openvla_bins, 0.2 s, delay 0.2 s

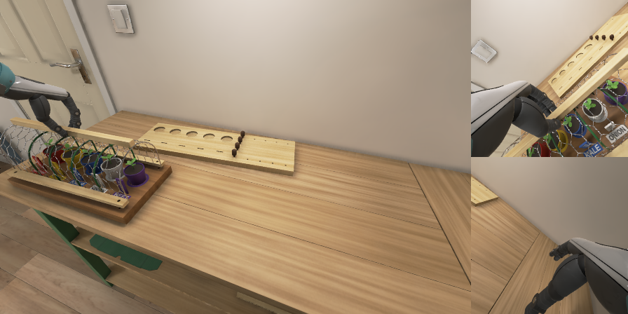R 445 79 189, 0 79 61, 46 -54 71, 96, tips 15 -12 123, 21 106 124, 4 106 125. L -414 -70 494, 0 79 62, -29 59 -75, 10, tips 16 -33 124, 24 -59 126, 7 -59 125. Base. Head 27 37. Camera 417, 0 -79 -61

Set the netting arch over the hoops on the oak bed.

128 128 128 128 128 128 255 128 128 128 128 128 128 128 128 128 128 130 130 128 128 128 0 128 128 128 128 128 128 128 128 128 128 128 128 128 128
